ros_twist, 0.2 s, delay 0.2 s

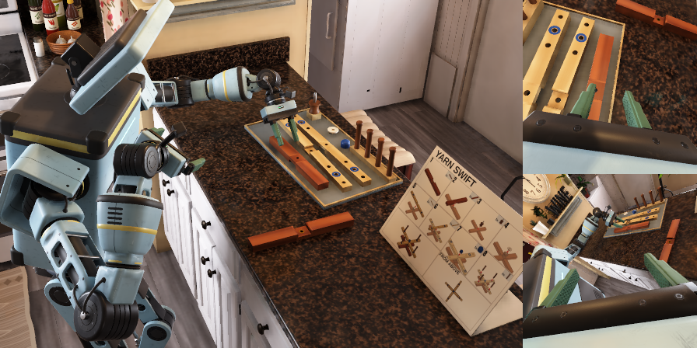R 281 -114 410, 18 90 -40, 86 -35 -38, 110. L 484 449 99, 39 -55 -74, -82 -58 0, 47. Base. Camera 629 -1308 1209, -11 81 -58, 99 14 1

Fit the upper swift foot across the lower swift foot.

right_twist: {linear: {x: 0.000, y: 0.000, z: 0.000}, angular: {x: 0.00, y: 0.00, z: 0.00}}
right_gripper: {position: 0.110}
left_twist: {linear: {x: 0.000, y: 0.000, z: 0.000}, angular: {x: 0.00, y: 0.00, z: 0.00}}
left_gripper: {position: 0.047}
cmd_vel: {linear: {x: -0.006, y: 0.062}, angular: {z: 0.00}}
